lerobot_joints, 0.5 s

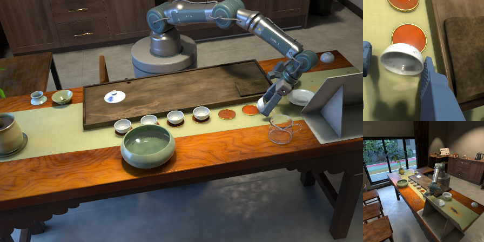R joints -18 68 45 -16 99 -29, 647 130 -1, -41 -41 -81, -75 66 4, 82. Torso joints 47. Base. Camera 1690 -800 977, -70 36 -61, 50 86 -6
{"j1.pos": -17.9, "j2.pos": 67.8, "j3.pos": 44.7, "j4.pos": -15.6, "j5.pos": 99.4, "j6.pos": -29.3, "grip.pos": 91, "t1.pos": 46.7, "forward.pos": 0.0, "left.pos": 0.0, "turn_left.pos": 0.0}

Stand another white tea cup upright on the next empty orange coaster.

{"j1.pos": -17.9, "j2.pos": 67.8, "j3.pos": 44.3, "j4.pos": -15.6, "j5.pos": 99.7, "j6.pos": -29.4, "grip.pos": 61, "t1.pos": 46.7, "forward.pos": 0.0, "left.pos": 0.0, "turn_left.pos": 0.0}
